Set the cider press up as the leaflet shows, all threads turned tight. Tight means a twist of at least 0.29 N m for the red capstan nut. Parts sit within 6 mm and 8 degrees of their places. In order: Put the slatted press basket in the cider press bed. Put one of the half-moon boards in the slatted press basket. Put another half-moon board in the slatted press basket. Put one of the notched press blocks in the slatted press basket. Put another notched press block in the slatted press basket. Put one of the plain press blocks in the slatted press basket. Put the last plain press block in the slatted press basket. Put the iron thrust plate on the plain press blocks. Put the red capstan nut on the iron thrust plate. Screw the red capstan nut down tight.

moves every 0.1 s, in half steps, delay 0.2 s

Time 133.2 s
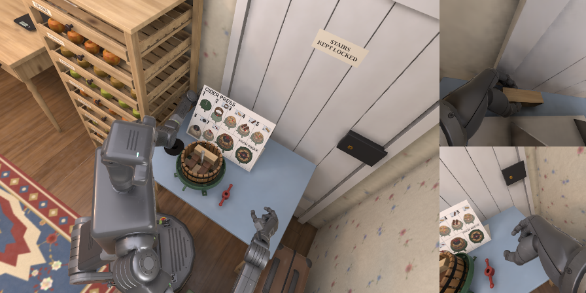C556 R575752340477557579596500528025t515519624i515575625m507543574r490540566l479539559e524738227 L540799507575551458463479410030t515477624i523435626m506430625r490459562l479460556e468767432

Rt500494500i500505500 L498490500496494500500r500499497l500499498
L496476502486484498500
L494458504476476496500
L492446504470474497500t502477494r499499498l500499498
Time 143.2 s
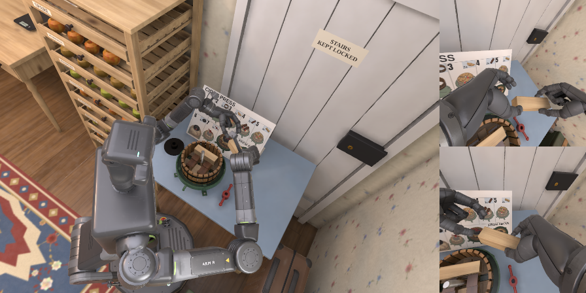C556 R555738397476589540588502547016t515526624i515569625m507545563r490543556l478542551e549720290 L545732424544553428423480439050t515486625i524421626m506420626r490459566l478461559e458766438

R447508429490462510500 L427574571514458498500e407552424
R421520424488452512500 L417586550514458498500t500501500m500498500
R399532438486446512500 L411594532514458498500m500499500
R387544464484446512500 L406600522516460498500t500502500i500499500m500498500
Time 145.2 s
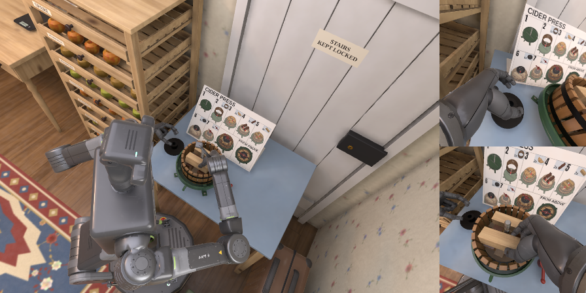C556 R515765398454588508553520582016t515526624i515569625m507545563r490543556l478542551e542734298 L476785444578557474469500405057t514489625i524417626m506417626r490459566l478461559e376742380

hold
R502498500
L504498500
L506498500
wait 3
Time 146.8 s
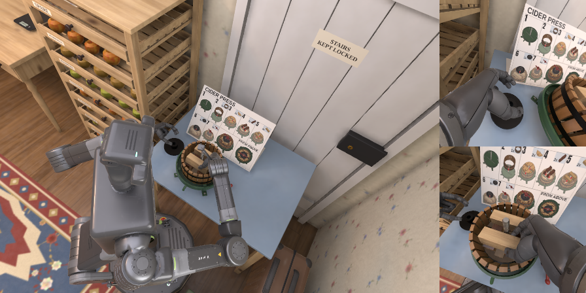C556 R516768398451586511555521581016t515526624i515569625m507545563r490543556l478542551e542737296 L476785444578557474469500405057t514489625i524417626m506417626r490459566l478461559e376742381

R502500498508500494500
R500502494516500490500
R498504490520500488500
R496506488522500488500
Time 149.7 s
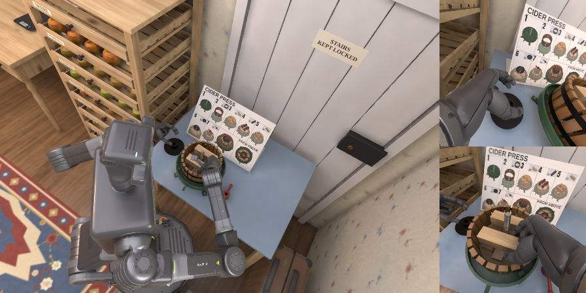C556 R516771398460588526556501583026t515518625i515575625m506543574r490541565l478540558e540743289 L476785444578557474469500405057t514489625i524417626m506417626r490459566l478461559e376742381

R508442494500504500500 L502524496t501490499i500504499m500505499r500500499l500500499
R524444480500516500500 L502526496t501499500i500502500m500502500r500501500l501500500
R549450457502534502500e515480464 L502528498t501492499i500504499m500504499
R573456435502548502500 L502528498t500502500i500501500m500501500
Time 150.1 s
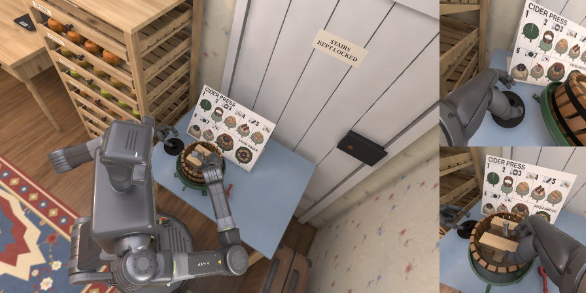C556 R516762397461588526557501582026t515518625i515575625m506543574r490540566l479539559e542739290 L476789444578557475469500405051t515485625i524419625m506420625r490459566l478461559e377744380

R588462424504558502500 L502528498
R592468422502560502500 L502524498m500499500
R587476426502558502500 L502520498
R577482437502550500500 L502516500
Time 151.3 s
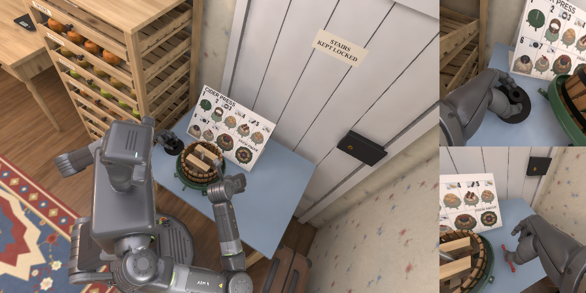C556 R545750374485587548595500530026t515518625i515575625m506543574r490540566l479539560e544737270 L476799444578557475469500405038t515480625i524427625m506426625r490460566l479461559e381749379

Lt500501500i500499500m500506500
L502500498t500499500i500501500m501500500
Lt501482496i499510498m500507497r500499499l500500499
Lt503465488i498518495m499514493r500500497l500500498
Lt505456480i497523492m499521490l500500497
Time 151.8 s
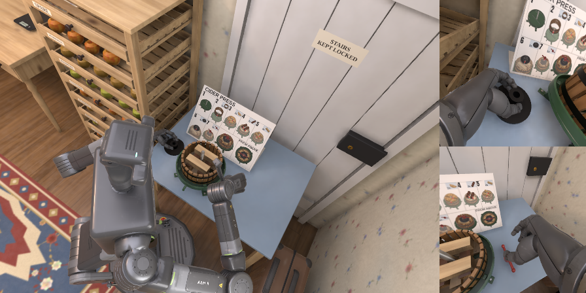C556 R545750374485587548595500530026t515518625i515575625m506543574r490540566l479539560e544737270 L476799444578557475469501405036t515479625i524428626m506429626r490460566l479461559e381749379

Lm499520491r500500497
Li498523493m499521492r500500497l501499497
Lt504458481r500500497
Lr500500497l501499498
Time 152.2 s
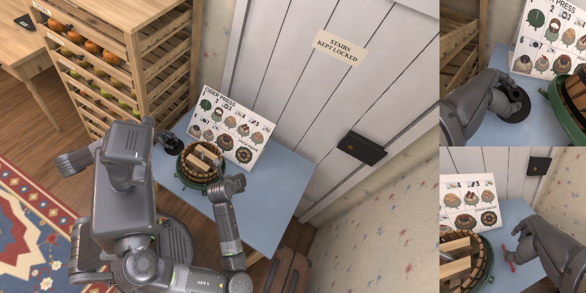C556 R545750374485587548595500530026t515518625i515575625m506543574r490540566l479539560e544737270 L476799444578557475469501405031t516476624i523429625m506431625r490460563l479461557e381749379

Lm500521491r500500497l500500498
hold
Lr500499497l500500498
L500498500
hold
L500498502r499499499l500499499
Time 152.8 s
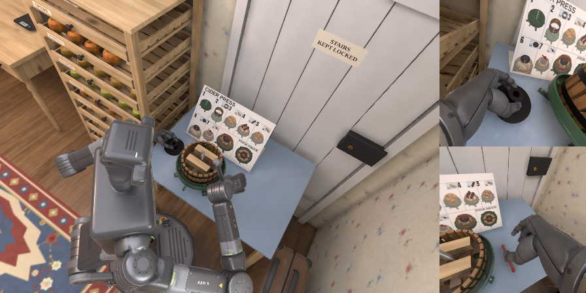C556 R545750374485587548595500530026t515518625i515575625m506543574r490540566l479539560e544737270 L476799444578557475469500405031t516476624i524429625m506431625r490460558l479460553e381749378

hold
hold
Lr500499499l500499499
hold
Rt500497501i501505501m500500505 L502498498
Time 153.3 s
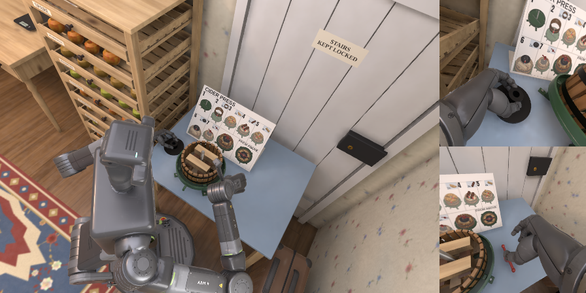C556 R545750374485587548595500530026t515518625i515575625m506543574r490540566l479539560e544737270 L476799444578557475469500405031t515476624i524429625m507430625r490458557l478459551e381749379

Rt500488501i501513501m499504521
Rt500477501i504521501m498526543
Rt500474498i507525498m498550545
Rt500480497m500558529
Ri505510497m502537509
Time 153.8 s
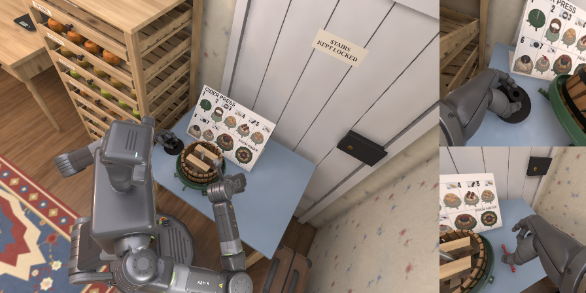C556 R545750374485587548595500530055t515503626i517592627m505554607r490540566l479539560e544737270 L476799444578557475469500405031t515476624i524429625m507430625r490458556l478458551e381749379

Ri502503499m502520500
hold
hold
hold
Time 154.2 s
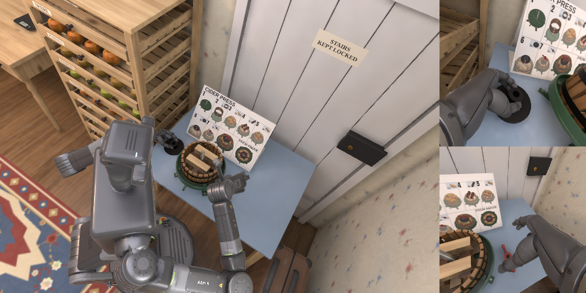C556 R545750374485587548595500530096t515488623i523606624m506603625r490540566l479539560e544737270 L476799444578557475469500405031t515476624i524429625m507430625r490458556l478458551e381749379

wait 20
R504510500t500509501i500493501m500496500e500500496 L504476500
R506520500t500514501i500487501m500490500e498504494 L510452504504500502500
R508526500t500516501i500485501m500487500 L530428519510500504500t507458481i497523492r500499500e487484534
R508526498t500514500i500488500m500487500 L551420531516500506500e515524528
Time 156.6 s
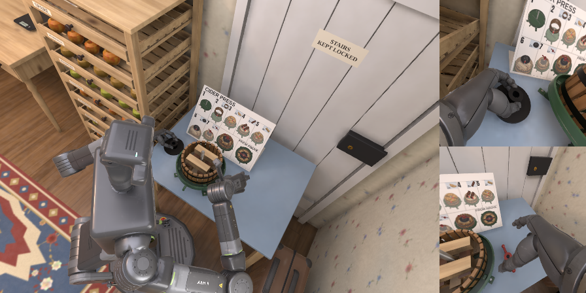C556 R545751374485587548595500530096t515492624i523601625m506604625r490540566l479539560e544737270 L476798444578558475469500405031t513476624i524430625m506430625r490458556l478458551e380749379

R508528500t500507500i500489500m500487500 L573408539518500508500
R508532500500504500500t500507500i500495500m500489500 L585404542518498510500
R506538500500508500500i500496500m500495500 L591406536514498510500e571578567
R502544500500512500500t500504500 L598410526508498506500e562554603
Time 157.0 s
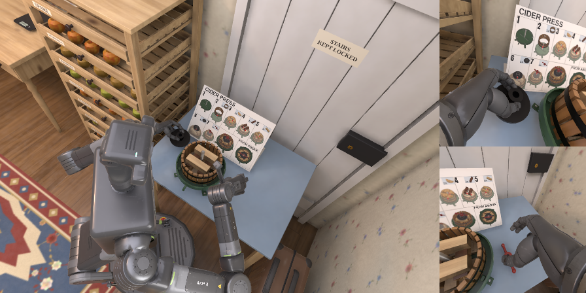C556 R546757374485587548595500530064t515507624i523585625m506588625r490540566l479539560e543739269 L486783450575563480468508406031t514476624i523430625m506430625r490457556l478458551e382752384

R502546500500512500500t501512500i500494500m500497500r500500498l500501499 L600414512502500504500e560534625
R502548500502514500500t500503500i500499500m500498500r499500500l500501500 L604416500496504502500e578532628
R502546498502516500500t500498500r500500501l500500501 L602420484488508502500e592528622
R502546498500518500500r500500501l500500501 L603424468482512500500e600516616
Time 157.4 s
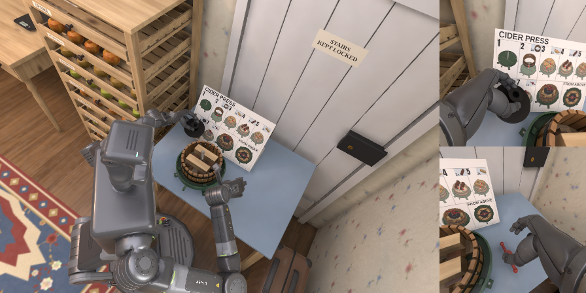C556 R547765375489587548597500523051t515516624i523581625m506583625r490540565l479539559e540744270 L505767455572568483468510406031t514476624i523430625m506430625r490457556l478458551e396764401

R502546498500520500500t500496500 L595430448478518498500e594502604
R500546498500522500500 L587436432476526496500e584492592
R500546498500522500500 L566446411474538495500t509458481
R498544498500522500500 L544452397476550496500
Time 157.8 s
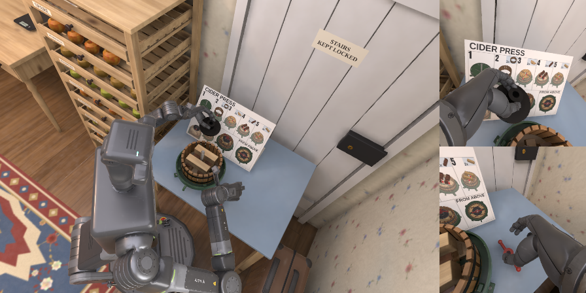C556 R547774375495587550599500511056t515511624i523582625m506582625r490540566l479539560e536750271 L524754447569565469460499409031t514476624i523430625m506430625r490457556l478458551e414768423

R500536498500520500500 L508464388482562496500
R498530498500518500500 L476472388490570492500
R498524500500514500500 L446482397500574490500
R498520500500512500500 L432486411508572486500
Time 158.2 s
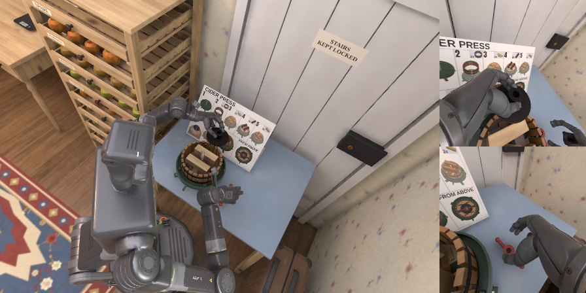C556 R548782375502587550600500497056t515511624i523582625m506582625r490540566l479539560e532756274 L530746427555557439431489428031t515476624i523430625m506430625r490457556l478458551e424765434

R500520498500510500500e494508510 L435492433510560484500
R500518498500510500500 L449494453508544486500
L470496475504524492500
R500504498
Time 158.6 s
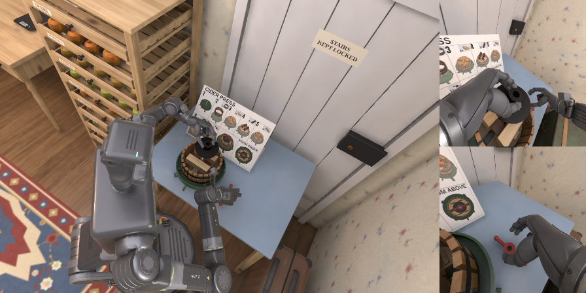C556 R547787375506587550599500489056t515511624i523582625m506582625r490540566l479539560e530758276 L517745411529557423407498463031t515476624i523430625m506431625r490457556l478458551e417762434

hold
hold
hold
hold
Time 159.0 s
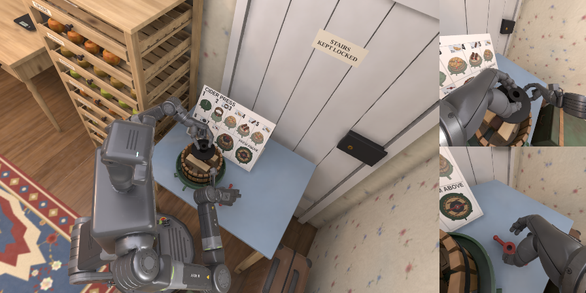C556 R547788375507587549599500487056t515511624i523582625m506582625r490540566l479539560e529759277 L514745409525558422405500470031t515476624i523430625m506431625r490457556l478458551e415762432

hold
L500496498
R500498498
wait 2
L500500498498500498500
L498504498
L498510498498500498500
L500514498
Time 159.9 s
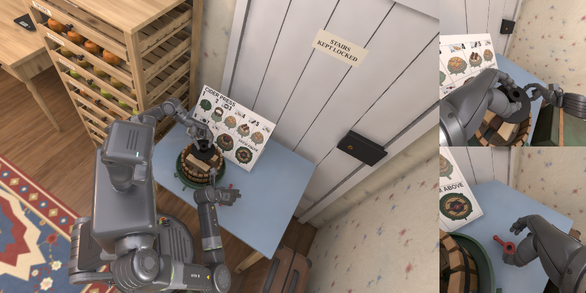C556 R547788375507587549599500487056t515511624i523582625m506582625r490540566l479539560e529759277 L514745409525557422405501470031t515476624i523430625m506431625r490457556l478458551e414762432

L502516498
L502518498
L500524498
L500532500
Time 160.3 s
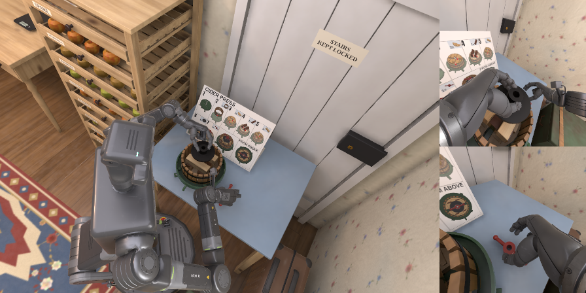C556 R547788375507587549599500487056t515511624i523582625m506582625r490540566l479539560e529759277 L514749408526556421405501470031t515476624i523430625m506431625r490457556l478458551e413764429

L500538500
L500540498
L500536498
L500528498
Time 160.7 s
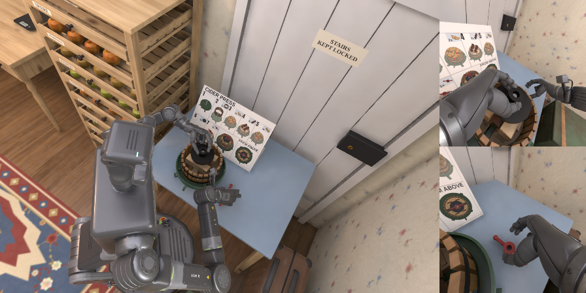C556 R547788375507587549599500487056t515511624i523582625m506582625r490540566l479539560e529759277 L514756409526556421405501470031t515476624i523430625m506431625r490457556l478458551e411765425

L500518500
L500510498
L502502500
hold
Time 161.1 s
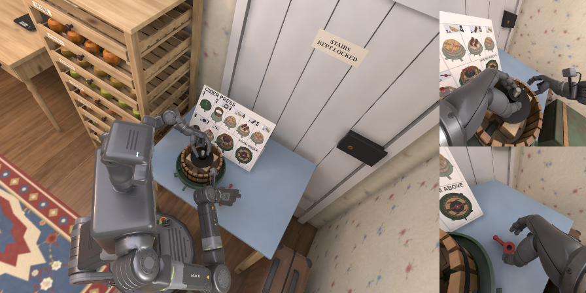C556 R547788375507587549599500487056t515511624i523582625m506582625r490540566l479539560e529759277 L514762408526556421405501470031t515476624i523430625m506431625r490457556l478458551e409766421

hold
L500498498
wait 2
L502502498t502477493i500512497m499511496
Lt499500500i500501500m500501500
L502502498t500501500i500499500m500499500
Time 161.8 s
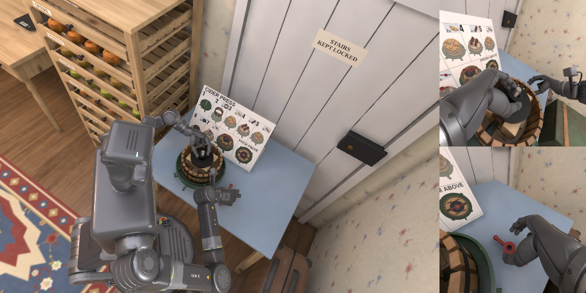C556 R547788375507587549599500487056t515511624i523582625m506582625r490540566l479539560e529759277 L514762408526556421405501470031t516476624i523430625m506431625r490457556l478458551e409766420

Lt500501500i499498500m500498500
Lt500501500i499498500m500498500
Lt500502500i499498500m500497500
Lt499509499i500492500m500492500r500501502l500501503
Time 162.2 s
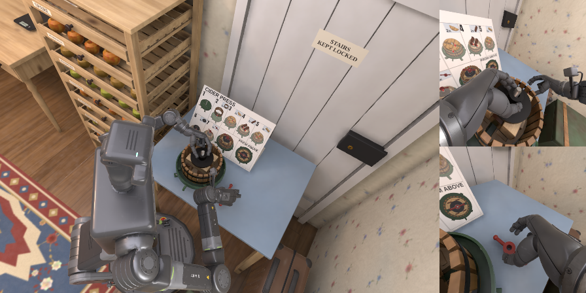C556 R547788375507587549599500487056t515511624i523582625m506582625r490540566l479539560e529759277 L514762408526556421405501470036t516479625i523428625m506429625r490457556l478458551e409766420

Lt499510500i501490500m500491500r500502506
Lt499507500i501493500m500494500r500501505l501502506
Lt500502500i501499500r500501503l500501503
R500502498 L502492498r500500502
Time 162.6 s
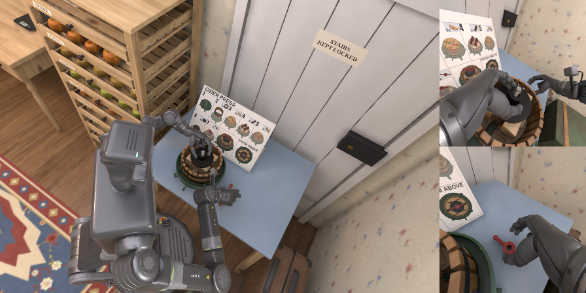C556 R547788375507587549599500487056t515511624i523582625m506582625r490540566l479539560e529759277 L514762408526556421405501470049t516485624i523421626m506422625r490458558l478459553e409766420

R502510498 L502472498t500499500r500500502l500500502e508500510
R502516498 L500454504500498500500r500500502e510496516
R502520500 L500448520500490500500r500500502e506494516
R502520500502502500500t500501500 L495454544502476500500r500500502l501500502
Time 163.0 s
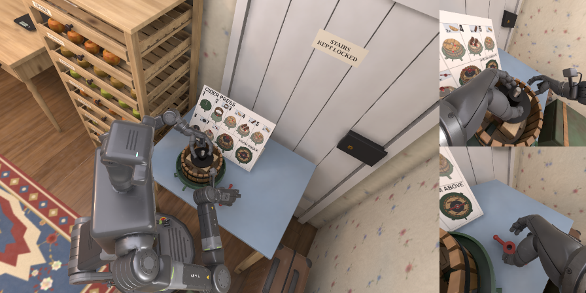C556 R547789375507587549599500487056t515511624i523582625m506582625r490540566l479539560e529759277 L514761408526556421405501470053t515487624i524419626m506420625r490459562l478460556e409766421

R502520500t500508500i500497500m500497500r500500499l500500499 L492468578502458500500r500500502
R502520498t500502500i500499500m500499500r500501500l501500500 L488480602502442500500
R502522498t500506500i500497500m500497500r500501500 L486490614502434498500r500501501
R500522498t501511498i500493499m500494499r500500497l500500497 L486494616502432498500
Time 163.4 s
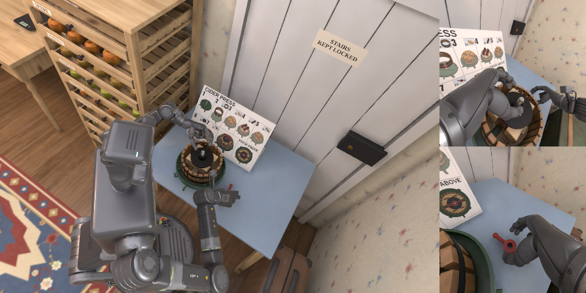C556 R547793375507586550599500486054t515513624i523582625m506582625r490540566l478539560e527760276 L514752417537557427410502456053t515487624i524419626m506420625r490459565l479461559e409765422

R500520498t500500501i501500500m501500500r500499500l500499500 L486498616502432500500
R502518500t500496500i501500500m501500500 L486498612502434500500
R504516500m500502501r500500502l500500502 L486496606502438500500
R502512500 L486494592502446500500
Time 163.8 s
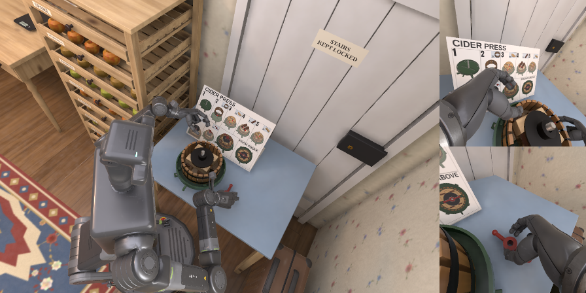C556 R547797375507586550599500486040t516522624i523576625m506577625r490540564l479539558e526762276 L512751440565557450438503422053t515487624i524419626m506420625r490460566l479461559e406767415

R500510498t500499500 L489492570502458502500
R500508498t500505500i499495500m500496500 L493494546500472502500
R502506498m500495500 L500496522500486502500
Ri500495500m500495500e506496502 L502498506
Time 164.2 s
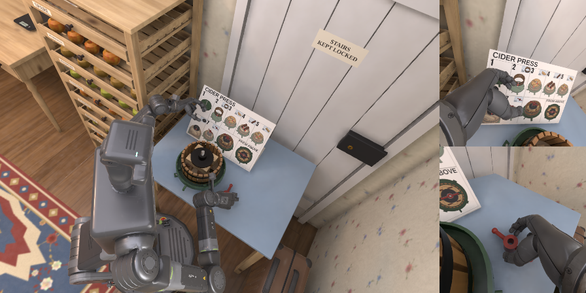C556 R547800375507586550599500486049t515515624i524579625m506579625r490540566l478539560e525763276 L510750460578558477469504405053t515487624i524419626m506420625r490460566l479461559e411771413

Rt500504500i500495500m500495500
Rt500503500i500495500m500495500
Rt500503500i500495500m500495500
Rt500503500i500495500m500498500
